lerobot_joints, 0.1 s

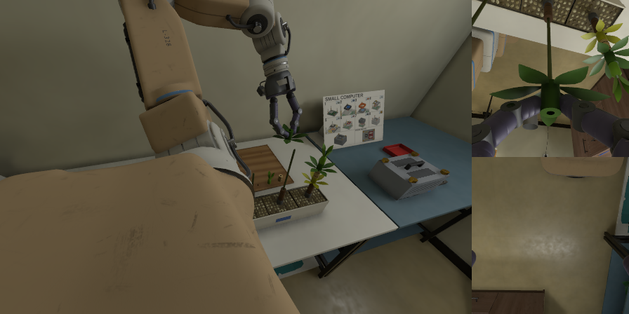R joints 126 22 -103 104 -84 32 80, 366 -181 307, 0 0 -100, 0 100 0, 126, tips 0 -74 146, 0 74 147. L joints 21 135 -24 113 -41 61 -32, 267 437 370, 18 -46 -87, 93 37 0, 11, tips 0 14 145, 0 -13 145. Torso joints 517. Base. Head 77 40. Camera 38 85 616, 17 74 -65, 97 -23 0
{"right_j1.pos": 126.2, "right_j2.pos": 21.9, "right_j3.pos": -102.7, "right_j4.pos": 103.5, "right_j5.pos": -83.5, "right_j6.pos": 31.8, "right_j7.pos": 79.7, "right_grip.pos": 100, "right_thumb_x.pos": 0.0, "right_thumb_y.pos": -74.4, "right_thumb_z.pos": 146.1, "right_index_x.pos": 0.0, "right_index_y.pos": 73.7, "right_index_z.pos": 146.7, "left_j1.pos": 21.4, "left_j2.pos": 135.2, "left_j3.pos": -23.6, "left_j4.pos": 113.0, "left_j5.pos": -41.4, "left_j6.pos": 60.5, "left_j7.pos": -31.5, "left_grip.pos": 9, "left_thumb_x.pos": 0.0, "left_thumb_y.pos": 14.3, "left_thumb_z.pos": 144.9, "left_index_x.pos": 0.0, "left_index_y.pos": -13.4, "left_index_z.pos": 145.5, "t1.pos": 517.4, "forward.pos": 0.0, "left.pos": 0.0, "turn_left.pos": 0.0, "pan.pos": 76.9, "tilt.pos": 40.4}

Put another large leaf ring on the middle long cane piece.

{"right_j1.pos": 126.3, "right_j2.pos": 22.0, "right_j3.pos": -102.7, "right_j4.pos": 103.5, "right_j5.pos": -83.5, "right_j6.pos": 31.8, "right_j7.pos": 79.7, "right_grip.pos": 100, "right_thumb_x.pos": 0.0, "right_thumb_y.pos": -74.4, "right_thumb_z.pos": 146.1, "right_index_x.pos": 0.0, "right_index_y.pos": 73.6, "right_index_z.pos": 146.8, "left_j1.pos": 21.0, "left_j2.pos": 132.6, "left_j3.pos": -18.8, "left_j4.pos": 116.6, "left_j5.pos": -40.9, "left_j6.pos": 57.1, "left_j7.pos": -25.4, "left_grip.pos": 0, "left_thumb_x.pos": 0.0, "left_thumb_y.pos": 1.0, "left_thumb_z.pos": 139.1, "left_index_x.pos": 0.0, "left_index_y.pos": 5.5, "left_index_z.pos": 136.4, "t1.pos": 517.0, "forward.pos": 0.0, "left.pos": 0.0, "turn_left.pos": 0.0, "pan.pos": 76.8, "tilt.pos": 40.5}
